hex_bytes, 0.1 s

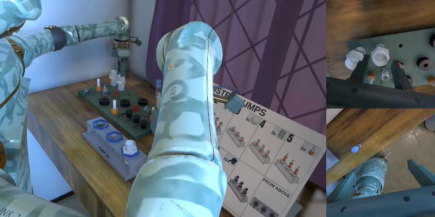R 47 331 373, 0 100 0, 33 0 -94, 110. L -154 503 1191, 0 100 -1, 34 0 -94, 46. Base. Camera 614, 4 50 87, 100 -8 0

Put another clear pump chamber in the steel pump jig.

8008008008008008000008047FF85C80080080093F800800800
